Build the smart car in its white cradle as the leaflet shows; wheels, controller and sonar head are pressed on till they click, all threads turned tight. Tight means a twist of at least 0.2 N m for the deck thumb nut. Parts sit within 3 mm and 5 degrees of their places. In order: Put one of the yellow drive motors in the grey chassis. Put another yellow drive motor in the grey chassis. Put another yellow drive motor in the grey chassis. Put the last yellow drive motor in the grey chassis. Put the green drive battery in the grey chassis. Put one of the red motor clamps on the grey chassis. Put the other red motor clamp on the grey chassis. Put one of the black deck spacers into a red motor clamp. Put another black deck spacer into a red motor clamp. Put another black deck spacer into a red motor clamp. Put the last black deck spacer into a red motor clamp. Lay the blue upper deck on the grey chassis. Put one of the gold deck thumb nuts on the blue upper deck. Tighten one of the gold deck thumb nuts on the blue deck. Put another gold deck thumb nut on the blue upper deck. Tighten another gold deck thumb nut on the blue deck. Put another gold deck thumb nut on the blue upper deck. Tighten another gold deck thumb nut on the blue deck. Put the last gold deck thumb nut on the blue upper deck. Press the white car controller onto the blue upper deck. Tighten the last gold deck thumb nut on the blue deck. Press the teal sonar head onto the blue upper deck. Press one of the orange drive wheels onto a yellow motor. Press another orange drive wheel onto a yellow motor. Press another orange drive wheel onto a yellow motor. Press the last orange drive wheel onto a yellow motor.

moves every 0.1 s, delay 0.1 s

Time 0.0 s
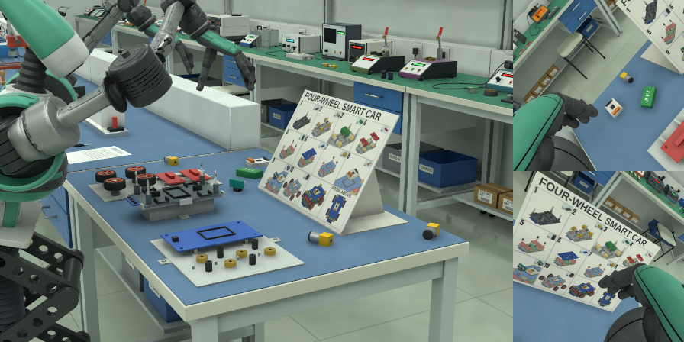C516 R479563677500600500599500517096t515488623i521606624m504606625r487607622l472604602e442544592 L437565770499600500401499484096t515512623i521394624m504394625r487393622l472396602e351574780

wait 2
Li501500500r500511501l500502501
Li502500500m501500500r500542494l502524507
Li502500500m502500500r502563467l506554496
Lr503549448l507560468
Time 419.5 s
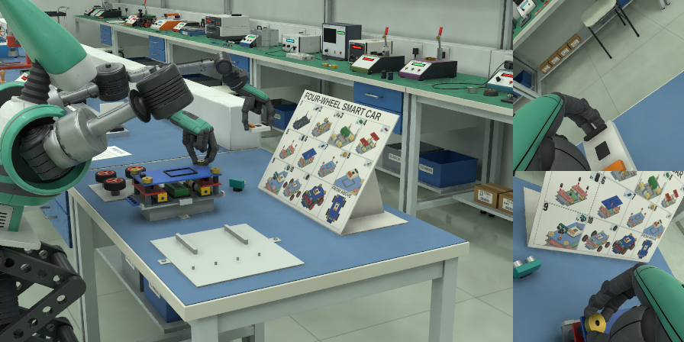C516 R462614699506600498598494479012t510533623i525557626m504563625r490543556l478542551e450557621 L499611795500600502411500454059t515490625i524416626m506416625r490457556l478458551e394573770

hold
R500501499499502501500
hold
hold
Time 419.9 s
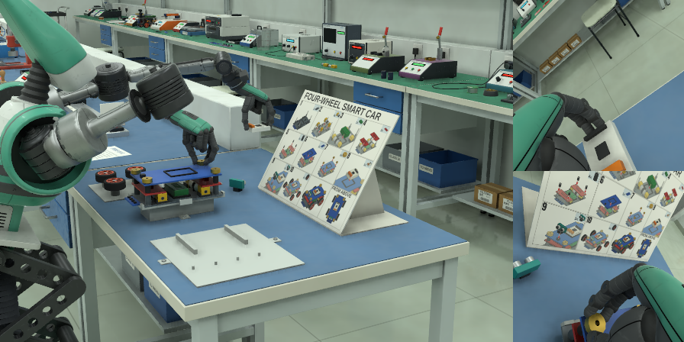C516 R462614699505600498597494478012t510533623i525557626m504563625r490543556l478542551e450557622 L499611794500600502411500454059t515490625i524416626m506416625r490457556l478458551e394573770

Rt512526490i496485494m501486494 L493498498
Rt501500500i500499500m500499500 L483497496
Rt500499500i500501500m500501500 L468494494
R499501499500501500500t500499500i499502500m500502500 L455492492e451485538
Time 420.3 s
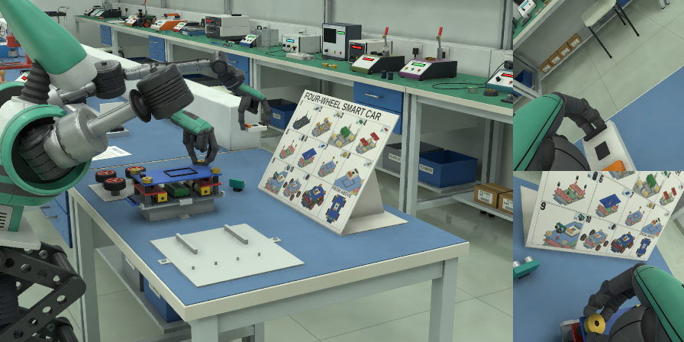C516 R462614699505600498597495478015t510531624i526558626m504563625r490543556l478542551e450557622 L495611793500600502411501454059t515490625i524416626m506416625r490457556l478458551e390572774

R499501499t500499500i499502500m500502500 L445491489e445485537
Rt501498500i500503500m500502500 L440491488499501501500e443489531
Rt503492500i500511499m500509500r500499502l500499503 L438491487e444494526
R500500499t505491501i500512499m501509500r500498506 L438492488e444500522
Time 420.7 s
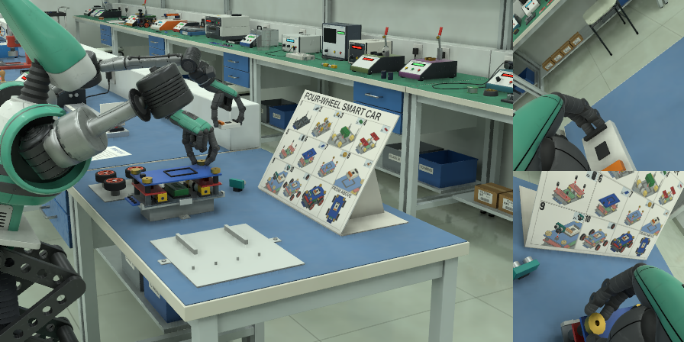C516 R462614699505600498597494477019t510530623i526562626m504567626r490543556l478542551e450556622 L473607789500600501411501455059t515490625i524416626m506416625r490457556l478458551e370567789

R500494499t505491501i498510499m502505500r500499505l501498505 L440491488e447502517
R500488499t505494501i498502500m502499500l500499503 L442493489e449505513
R504479496500497500500t502500500i499498500m501496499r500500502l500500503 L450498490
R512475491500492501500t500502500m501497500l500500502 L462503493
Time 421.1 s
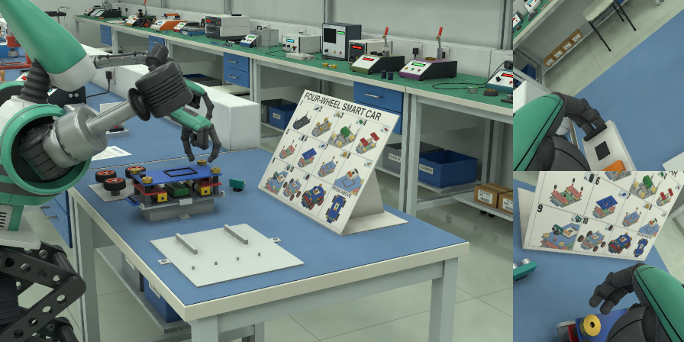C516 R462611699505600498597495477037t516521624i524572625m506573625r490541562l478540556e449556621 L449605785501600501411501455059t515490625i524416626m506416625r490457556l478458551e349567796

R527478482500483501500t499503500r500500502 L479505496500501501500
R539487473500475502500r500500502l501500501 L491506498
R549494466500469502500l501500501e491526437 L498505499
R552498464500466502500r500500502e487529441
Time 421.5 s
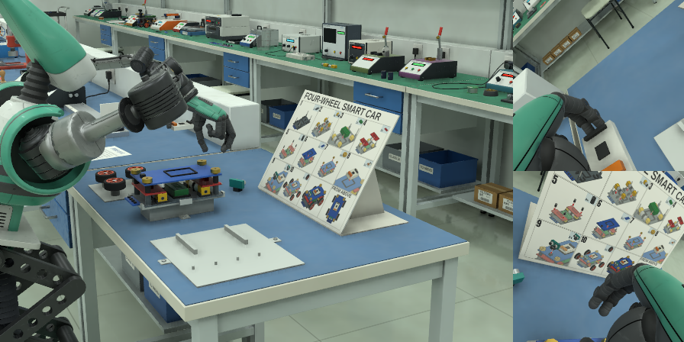C516 R473604691502600498600498503032t515523624i524570625m506570626r490541564l478540558e448559607 L442607783500600500410500456059t515490625i524416626m506416625r490457556l478458551e339571798

R546503468500469501500r500499501l500499501
R536508475500476501500r500499501
R522510485500485501500
R511509493500493500500
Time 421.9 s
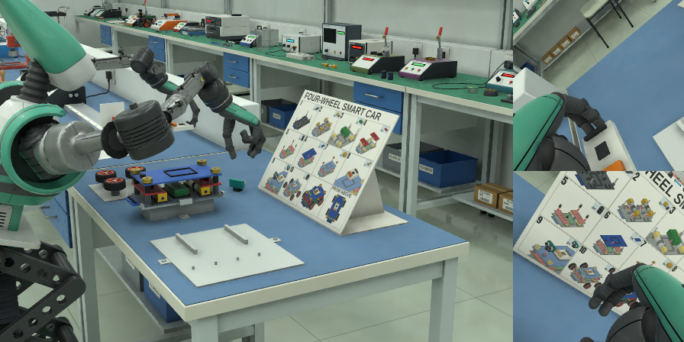C516 R490605679500600499592500540032t515523624i524570625m506570626r490540566l478539559e443569589 L441608783499600500410500456059t515490625i524416626m506416625r490457556l478458551e339570798

R503505498
hold
R499500500500500500500
hold
hold
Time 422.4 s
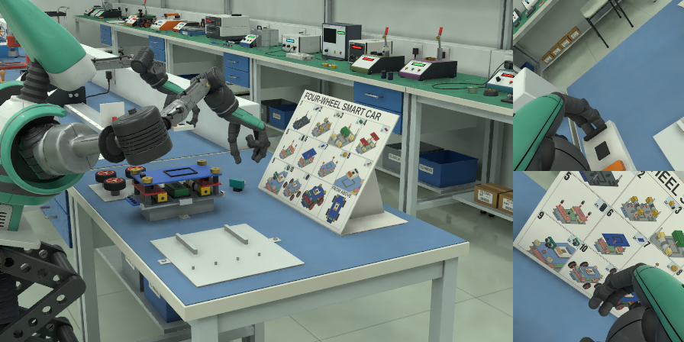C516 R492607678500600499590501544032t515523624i524570625m506570626r490540566l478539559e442572586 L441608783499600500410500456059t515490625i524416626m506416625r490457556l478458551e339570798

B499497500
R500499500 B497488500
B493476500
B490463500
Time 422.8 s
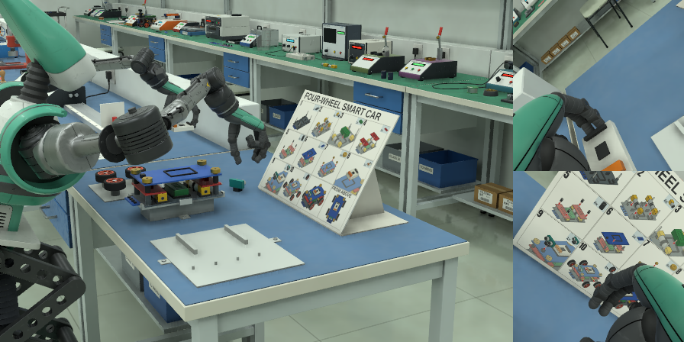C516 R492607676500600498590501544032t515523624i524570625m506570626r490540566l478539559e443572585 L442608781500600500410499456059t515490625i524416626m506416625r490457556l478458551e340570797

B487454500
L500498496 B486448501
R500500499 B485448501
B486450501
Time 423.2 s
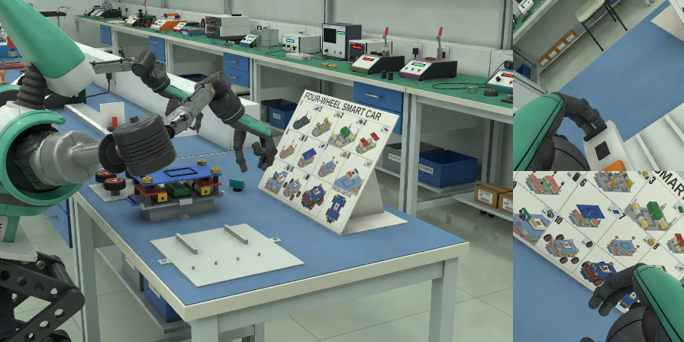C516 R496607656500600499590501544032t515523624i524570625m506570626r490540566l478539559e446572568 L445608761499600500410500456059t515490625i524416626m506416625r490457556l478458551e343570779

B488457500
B491466500
B494478500
hold
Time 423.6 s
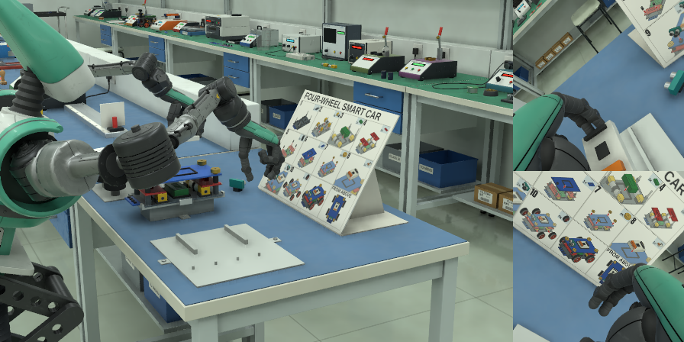C516 R499607639500600499590500544032t515523624i524570625m506570626r490540566l478539559e449572550 L449607744499600501410500456059t515490625i524416626m506416625r490457556l478458551e346570761

hold
hold
hold
hold
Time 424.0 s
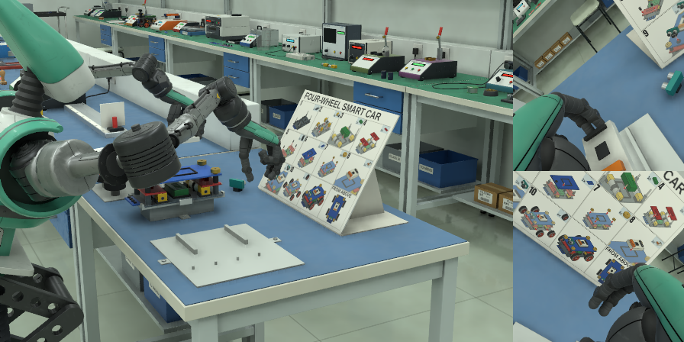C516 R499607639500600499590501544032t515523624i524570625m506570626r490540566l478539559e450572547 L448608744499600500410500456059t515490625i524416626m506416625r490457556l478458551e346570759

hold
hold
hold
hold
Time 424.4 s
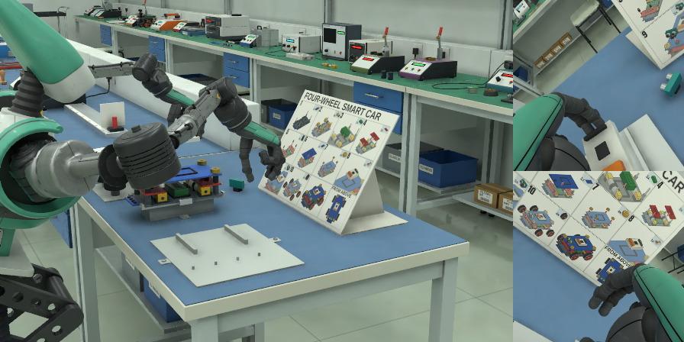C516 R499607638500600499590501544032t515523624i524570625m506570626r490540566l478539559e450572547 L449608744499600500410500456059t515490625i524416626m506416625r490457556l478458551e346570759

hold
hold
R500498500 L500500500
R499494500e502505501 L500501500e499497500
R499490499e503506501 Le499492499
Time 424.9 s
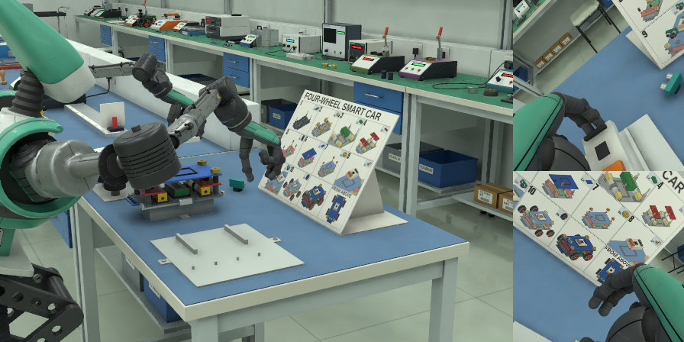C516 R499607638500600499590501544032t515523624i524570625m506570626r490540566l478539559e450572547 L449608744499600500410500456059t515490625i524416626m506416625r490457556l478458551e346570759

R499486498500500499500e502503501 Le498487498
R499484499e500497502 Le498485497
R499483500e500495503 L500502500e498486498
R500480500e499491503 Le498481497
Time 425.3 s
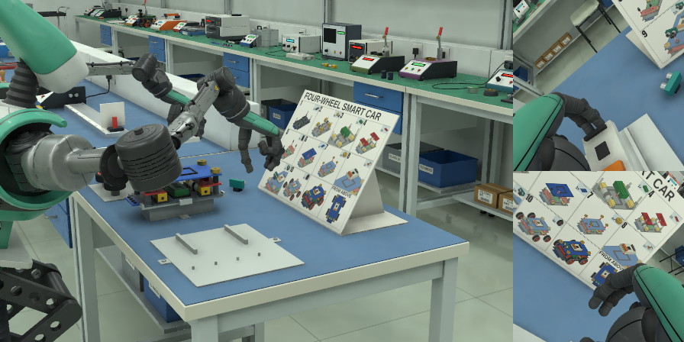C516 R499601638501600499590500544032t515523624i524570625m506570626r490540566l478539559e451573548 L448608744499600500410500456059t515490625i524416626m506416625r490457556l478458551e346566758

R500478500e498488503 Le498478496
R499479499e499490504 L499501499e499481497
R500479500e499492505 Le499484497
R501479500e498490505 Le499481497
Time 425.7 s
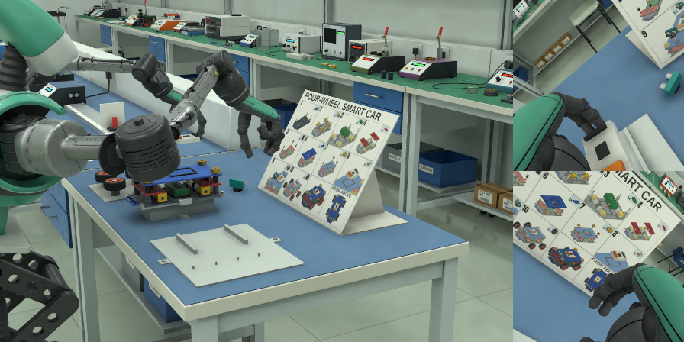C516 R499592638501600499590500544032t515523624i524570625m506570626r490540566l478539559e450569549 L448608744499600501410500456059t515490625i524416626m506416625r490457556l478458551e345559757

R501481500e497488504 L500500500e500478496
R500483500e497489504 Le500479496
R500486500e497491504 L500499499e501482497
R501489500e498496505 Le501486497
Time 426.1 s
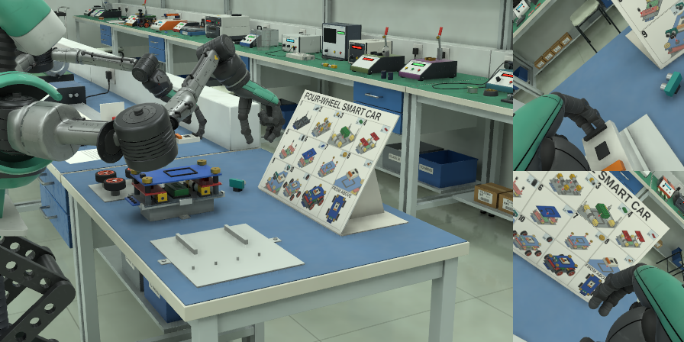C516 R499585638500600499590500544032t515523624i524570625m506570626r490540566l478539559e449565551 L448608744499600501410500456059t515490625i524416626m506416625r490457556l478458551e345551755

R501493500e499501505 L500499500
Re501507506
Re501508505
R500499500
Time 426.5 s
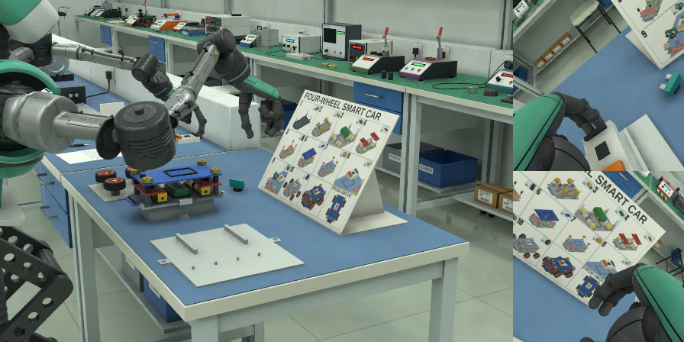C516 R499583638500600499590500544032t515523624i524570625m506570626r490540566l478539559e449564553 L448608744499600501410500456059t515490625i524416626m506416625r490457556l478458551e345546754

R500498500500500500500
hold
R499499500
L500498499
L500498492
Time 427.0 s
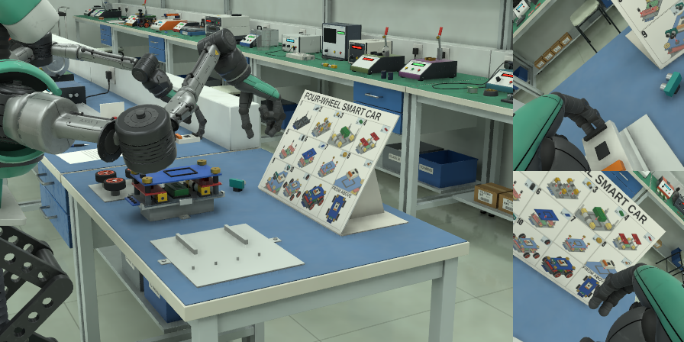C516 R499583638500600499590500544032t515523624i524570625m506570626r490540566l478539559e449566553 L448608744499600501410500456059t515490625i524416626m506416625r490457556l478458551e345546754

L501497482499500499500
L502495465
L502493449499500499500
L502491436499500498500e525487491
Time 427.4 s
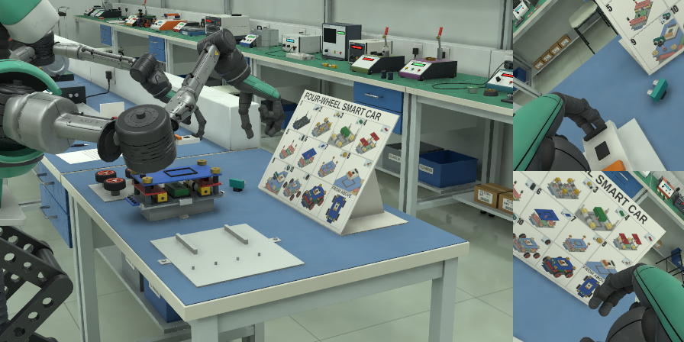C516 R499583639500600499590500544032t515523624i524570625m506570626r490540566l478539559e449566553 L449607734500600500410500456059t515490625i524416626m506416625r490457556l478458551e347546754

L502491432
L503491430499499498500
R500498500 L503491431499499498500e539485481
L502493434499500498500
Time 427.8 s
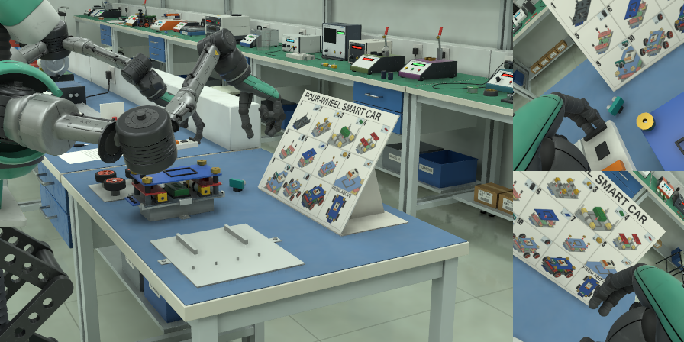C516 R499583638500600499590500544032t515523624i524570625m506570626r490540566l478539559e449566553 L450603707503600499411502455059t515490625i524416626m506416625r490457556l478458551e359541750

L502495439499500498500
L502505452
L502514469499500499500
L501517486
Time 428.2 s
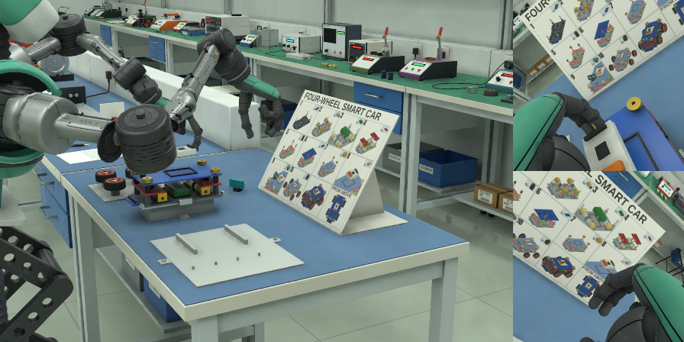C516 R499583638500600499590500544032t515523624i524570625m506570626r490540566l478539559e449566553 L451603685505600498411504454059t515490625i524416626m506416625r490457556l478458551e374537741

L500515496e505503498
L499508500
L499503500
hold
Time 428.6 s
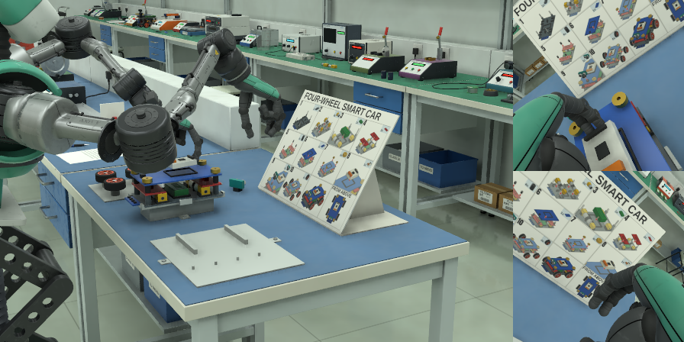C516 R499582639500600499590500544032t515523624i524570625m506570626r490540566l478539559e449566553 L451608682506600498411504454059t515490625i524416626m506416625r490457556l478458551e377539738

hold
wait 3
L500498500
hold
L500499501
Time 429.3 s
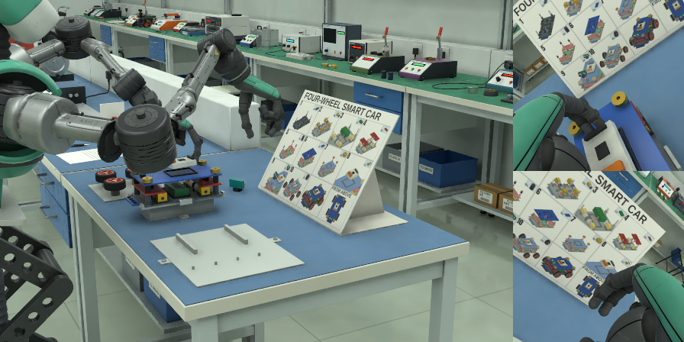C516 R499582638500600499590500544032t515523624i524570625m506570626r490540566l478539559e449566553 L451609682506600498411504454059t515490625i524416626m506416625r490457556l478458551e377539739

hold
hold
Lt502482498
L500500500499500500500
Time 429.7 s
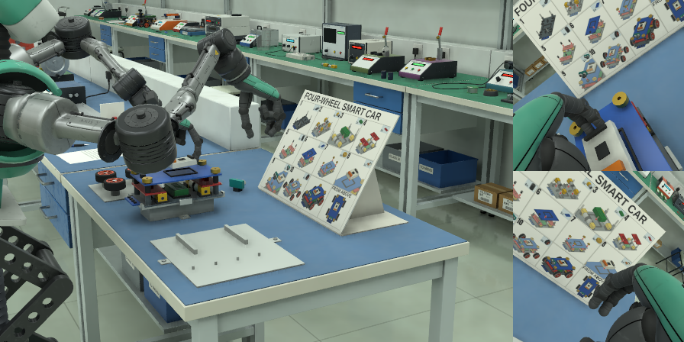C516 R499582638500600499590500544032t515523624i524570625m506570626r490540566l478539559e449566553 L451608683506600498411504454059t515490625i524416626m506416625r490457556l478458551e377539739

L499502500499501500500
L499504500498501500500
L499506500498502500500
L499507500498501499500
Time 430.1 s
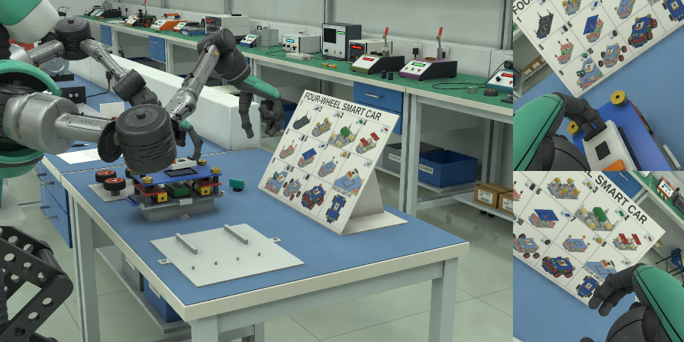C516 R499582638500600499590500544032t515523624i524570625m506570626r490540566l478539559e449566553 L451610683506600496411503455059t516490625i524416626m506416625r490457556l478458551e377539739

L498506501
L498504501
L498503501500500501500
L499503500t500482498
